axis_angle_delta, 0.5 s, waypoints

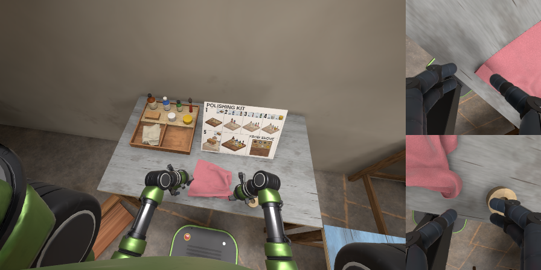R 331 -137 87, 6 -8 -99, 33 -94 10, 44, tips 0 -31 146, 12 30 146, -12 30 147. L 332 148 90, 0 -2 -100, 66 -75 2, 44, tips 0 31 146, 12 -30 146, -12 -30 146. Base. Camera 100 11 977, 52 8 -85, 16 -99 0

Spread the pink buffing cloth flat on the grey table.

right position: 0.2 -1.0 0.5; rotation: 0.62 0.41 -0.67 7.4; thumb: 0.0 0.0 0.0; index: 0.0 0.0 0.0; middle: 0.0 0.0 0.0
left position: 0.0 0.1 0.1; rotation: 0.68 0.19 -0.71 1.3; gripper: 4.4; thumb: 0.0 0.0 0.0; index: 0.0 0.1 0.0; middle: 0.0 0.0 0.0
base: 0.0 0.0 0.0
